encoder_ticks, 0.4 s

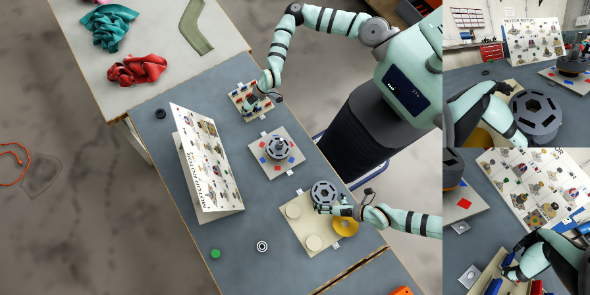R joints 58 73 -59 103 68 -64 73, 560 -303 36, 0 0 -100, 100 0 0, 22, tips 13 16 104, 13 63 106, 5 37 62. L joints 86 77 -107 110 59 -2 83, 499 178 48, -11 -63 -77, -98 17 0, 81, tips 13 19 99, 18 -98 99, 3 -98 100. Torso joints 230. Base. Camera 930 186 1279, -14 -31 -94, -86 50 -4
2708,2873,1373,3222,2824,1319,2875,22,13,16,104,13,63,106,5,37,62,3030,2923,834,3302,2719,2028,2987,81,13,19,99,18,-98,99,3,-98,100,230,0,0,2048

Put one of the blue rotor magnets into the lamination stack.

2705,2869,1371,3221,2813,1314,2885,10,13,23,104,12,52,105,5,37,62,3030,2923,835,3302,2719,2028,2987,81,13,20,98,18,-98,99,3,-98,100,230,0,0,2048
